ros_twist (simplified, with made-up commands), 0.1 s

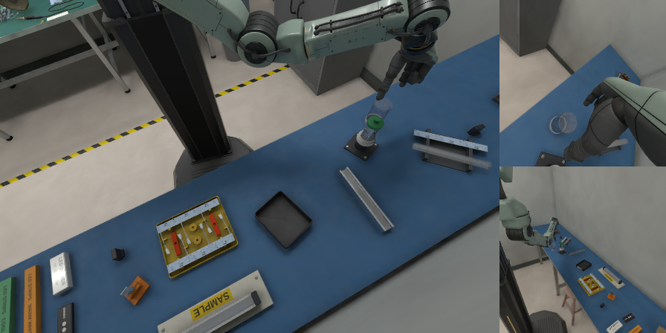R 303 680 162, 13 -13 -98, -38 91 -17, 66, tips 20 -2 149, 20 112 150, 8 52 90, -14 48 80. Camera 736 188 689, -48 2 -88, 22 97 -9

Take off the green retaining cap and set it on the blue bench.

twist: {linear: {x: 0.036, y: -0.024, z: 0.031}, angular: {x: 0.08, y: 0.05, z: -0.09}}
gripper: {position: 0.052}
thumb: {thumb_x: 0.002, thumb_y: 0.032, thumb_z: 0.002}
index: {index_x: 0.000, index_y: -0.040, index_z: 0.003}
middle: {middle_x: 0.000, middle_y: 0.000, middle_z: 0.000}
ring: {ring_x: 0.000, ring_y: 0.000, ring_z: 0.000}
